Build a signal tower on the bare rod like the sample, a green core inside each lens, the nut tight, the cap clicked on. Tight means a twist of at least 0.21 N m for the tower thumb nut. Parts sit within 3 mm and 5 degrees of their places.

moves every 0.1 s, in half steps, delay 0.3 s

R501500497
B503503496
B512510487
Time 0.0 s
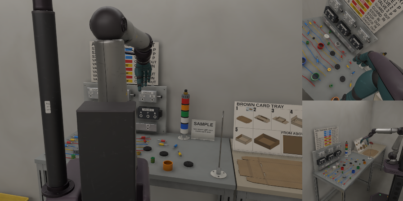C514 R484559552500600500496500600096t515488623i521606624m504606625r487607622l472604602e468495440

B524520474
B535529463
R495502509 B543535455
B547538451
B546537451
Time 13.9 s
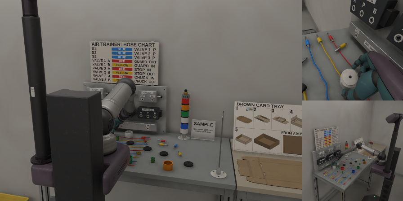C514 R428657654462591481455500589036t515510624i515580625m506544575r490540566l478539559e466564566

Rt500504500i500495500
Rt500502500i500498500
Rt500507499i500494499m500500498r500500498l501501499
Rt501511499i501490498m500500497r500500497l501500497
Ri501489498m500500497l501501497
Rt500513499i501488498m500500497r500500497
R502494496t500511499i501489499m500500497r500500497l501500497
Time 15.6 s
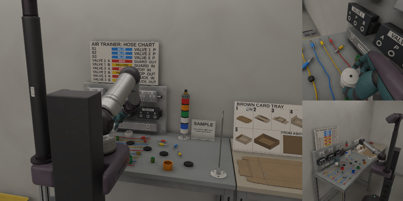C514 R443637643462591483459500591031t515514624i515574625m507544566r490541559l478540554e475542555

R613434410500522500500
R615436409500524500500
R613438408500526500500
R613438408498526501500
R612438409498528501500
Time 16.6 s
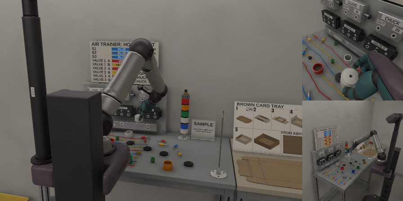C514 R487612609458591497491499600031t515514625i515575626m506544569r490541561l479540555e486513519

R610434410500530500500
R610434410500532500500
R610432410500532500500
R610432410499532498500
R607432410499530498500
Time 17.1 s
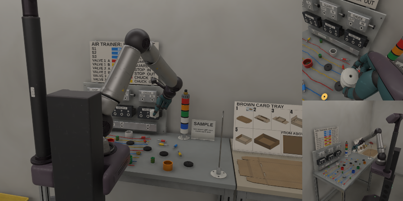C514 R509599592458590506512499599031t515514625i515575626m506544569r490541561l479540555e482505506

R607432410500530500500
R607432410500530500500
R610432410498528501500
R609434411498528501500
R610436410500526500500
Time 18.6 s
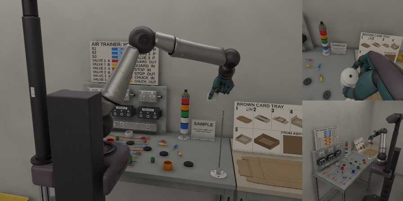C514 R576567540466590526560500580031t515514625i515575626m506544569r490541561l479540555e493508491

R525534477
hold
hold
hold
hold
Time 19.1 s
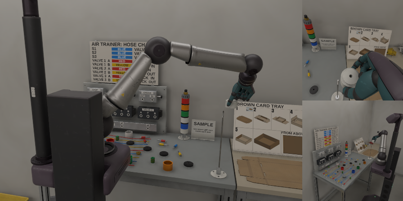C514 R588573531466590526562500579031t515514625i515575626m506544569r490541561l479540555e503515489

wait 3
R494498499
hold
hold
Rt502504500i500496499r500500501l500500501
hold
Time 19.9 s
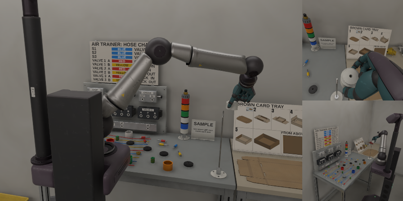C514 R588573531466590526562500579031t515514625i515575626m506544569r490541561l479540555e503515489

R497498500
hold
R496498501t499505500
R488502507
R477506512
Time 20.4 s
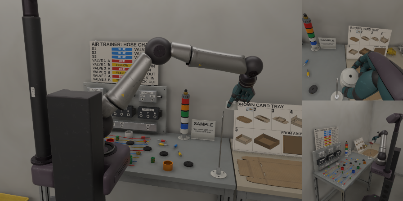C514 R588573531466590526562500579031t517514625i515575625m506544569r490541562l479540556e503515489

R469510518
R467512519
R471512518
R475508516
R481506511
R485504506
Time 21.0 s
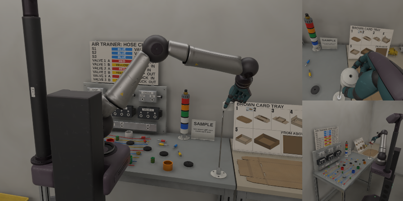C514 R584575533466590526562500579031t516514625i515575625m506544569r490541562l479540556e500512489

R490508503
R493514500
R496524501
R497536500
R497560500
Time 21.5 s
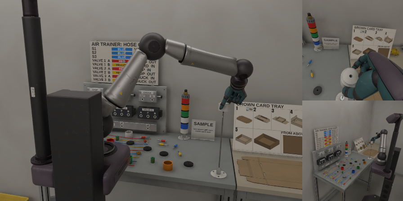C514 R581577535466590526562500579031t516514625i515575625m506544569r490541562l479540556e498511490

R497586500
R497610500
R497626500
R497634500t499504499
R497640500
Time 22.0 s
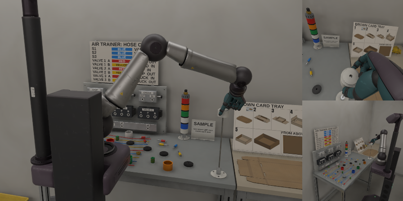C514 R581590536466590526562500579031t516514625i515575625m506544569r490541562l479540556e501513490

R497640500
R496640498
R498640497e554562500
R496638498
R497632500
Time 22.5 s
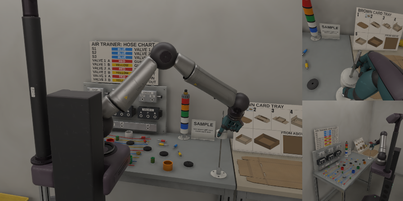C514 R581615536466590526562500579031t515513624i515575625m506544569r490541562l479540556e511522489

R497618500
R497594500
R497566500
R497538500
hold
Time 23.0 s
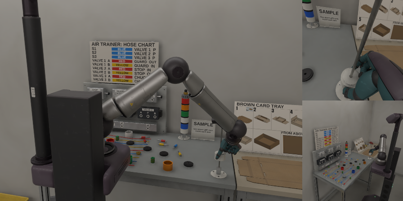C514 R580643536466590526562500579031t515513624i515575625m506544569r490541562l479540556e521536489

hold
hold
hold
R499498498500496500500t500502500i500498500
R499498498500492500500t500501500i500499500
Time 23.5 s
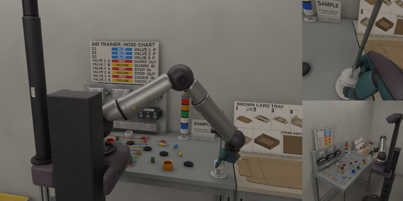C514 R580648536466590526562500579030t515514624i515574625m506544569r490541562l479540556e523539488

R499498498500490500500t500498500i500502500
R500496497500492500500t500496500i500504500
R511488487t500492500i500510500m500500501r500500501l500500501
R522476472t500495500i500509500m500500503r500500502l500500502
R525462450t500498500m500500504r500499503l500499503
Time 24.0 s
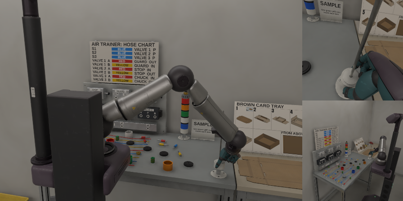C514 R581648535465590525558500581033t515512624i515577625m506544569r490541562l479540556e524540489

R517452431m500500504r500499503
R487450421
R452454416500498500500m500500502l500500501
R416464435
R392476460500496500500e449430478
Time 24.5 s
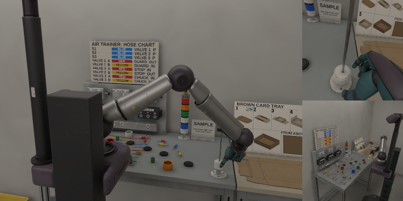C514 R584641526465590524558500582041t515508624i515585625m506544573r490540565l479539559e523537485

R374490497500494500500r500500501e448434493
R368500526500492500500e452442505
R369508551500492500500
R373512567500488500500
R376516578500486500500
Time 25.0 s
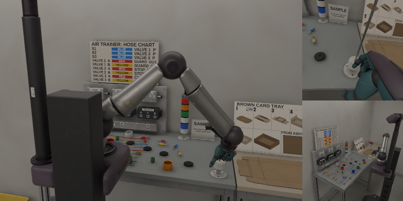C514 R562637520465591524555500583041t515508624i515585625m506544574r490540566l478539559e513524480

R381516584500482500500
R383518587500480500500
R384518589498476501500
R385518591500474500500
R385518591500472500500
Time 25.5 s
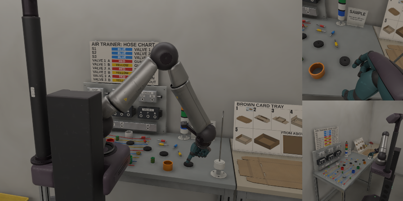C514 R538641536463591520546500589041t515508624i515585625m506544574r490540566l478539559e508518484

R387518590500472500500
R390518590500472500500
R391518589500474500500
R396518585500480500500
R411514572500486500500e507514540
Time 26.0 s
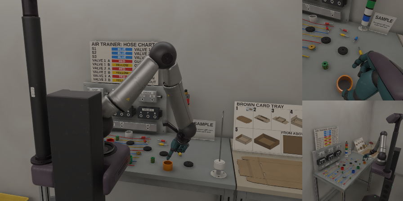C514 R518644552460591513530500595041t515508624i515585625m506544574r490540566l478539559e508519491

R433510554e505512531
R456506532e503508518
Re503506508
hold
hold
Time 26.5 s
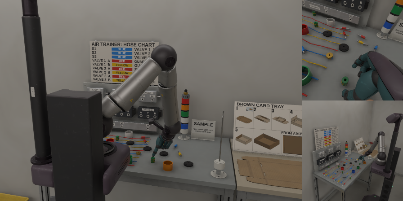C514 R501647566459591508521500598041t515508624i515585625m506544574r490540566l478539559e509522499

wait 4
R502498499
hold
hold
hold
R499506498t500505500i500495500
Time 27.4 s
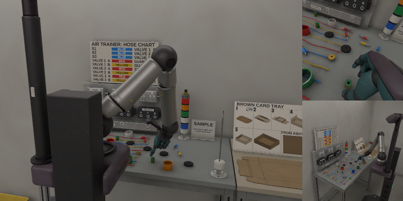C514 R501647566459591509521500598041t515508624i515585625m506544574r490540566l478539559e509522499

R499514498
R499522498i500495500
R499528498t500504500i500495500
R498530497i500495500
R498530497t500503500i500495500
R498528497t500504500i500495500
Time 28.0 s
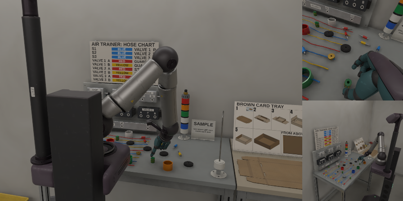C514 R501649566459591509521500598034t515513624i515580625m506544574r490540566l478539559e512524499

R499528498i500496500
R499526498t501504500i500496500
R500522500t501504500i500496500
R499516498t500504500i500496500
R499510498t500504500i500496500
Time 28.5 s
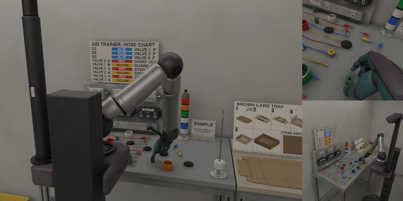C514 R501656566458591509521500598024t515518624i515572625m506544574r490540566l478539559e516530499

R499506498t500504500i500496500
Rt500504500i500496500
Rt500504500i500496500
Rt500504500i500495500
Rt500504500i500495500
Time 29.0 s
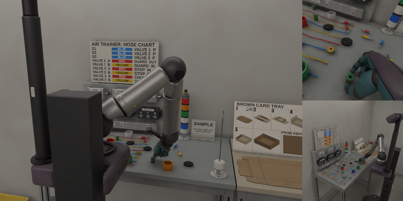C514 R501659566459591509521500598016t515524624i515566625m506544574r490540566l478539559e518533499

Rt500504500i500495500
Rt500505500i501495500
Rt500503499i500497499r500500499
Rt500507498i501493497m500500498r500500498l501500498
Rt501511497i502489496m500500497r500500497
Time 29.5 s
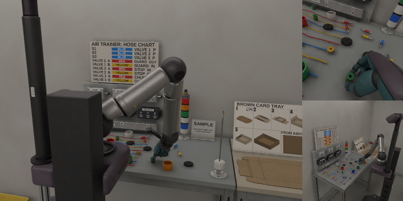C514 R501659566459591509521500598010t515528625i515562626m506544574r490540566l478539559e518533499

R499496498t501510497i502491497r500500497l501500497
R500478497t501508498i501493498m500500497r500500497
R504454495t501507498i500494498m500500497r500500497l500500498
R514422492t501506499i500495499m500500497r500500497l500500498
R528398487t501505499m500500497l500500498
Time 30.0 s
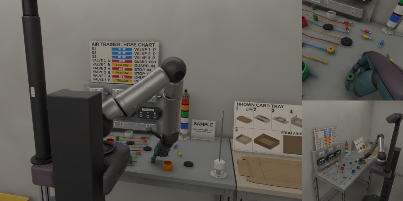C514 R501658566459591509521500598008t515529624i516560625m506544572r491540563l479539557e518532499

R545382480t501504499i501496499m500500497r499501498l500501498
R558378475500502500500
R571380468m500500499r499501500l500501500
R580384467500504500500i500496499m500500501
R585388463498504501500t501504499r500500501
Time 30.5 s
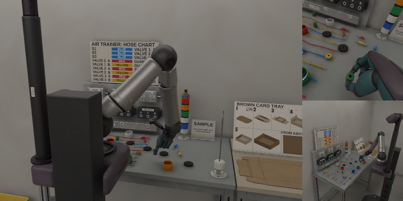C514 R508639564459591509521500598009t515529624i516561625m507544567r490541559l479540554e503516497

R589390463498506501500l500499501
R591390461500508503500m500500501r500500501
R591390461501510502500
R589390463500514500500
R588390461500516500500t500503500m500500501
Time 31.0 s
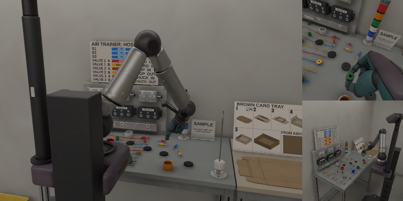C514 R524617557459591510525500597009t516529624i515561626m507544568r490541560l478540555e491507493

R586388462500518500500
R586388462500520500500
R585386463500524500500
R586388462500526500500
R589392463500530500500
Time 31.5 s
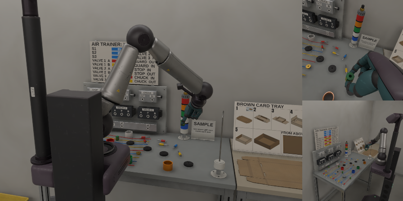C514 R542595550460591515535500594009t515528625i515561625m507544569r490541561l478540555e486503490

R595398461500530500500
R603414458500530500500
R609432453500528500500
R609464456500524500500
R601492459500518500500
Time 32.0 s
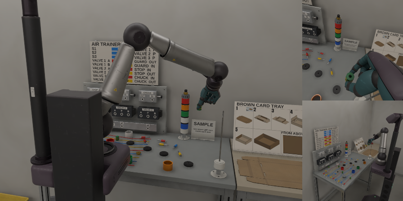C514 R561575543464591522552500585009t515528625i515561625m507544569r490541561l478540555e485503489

R575522468
R548536478
R522532489
hold
hold
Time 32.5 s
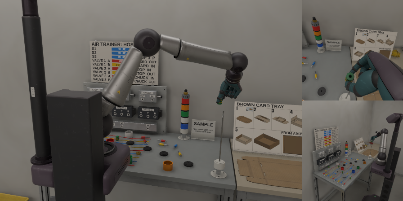C514 R579573536466590526562500579009t515528625i515561625m507544569r490541561l478540555e496509488

hold
hold
hold
hold
hold
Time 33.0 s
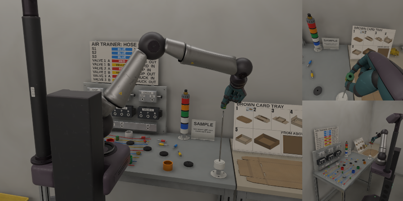C514 R581575536467591526562500578009t515528625i515561625m507544569r490541561l478540555e498510488

hold
R494498499
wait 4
R499502498
R499506498
R500508497
R498510497
R498512497
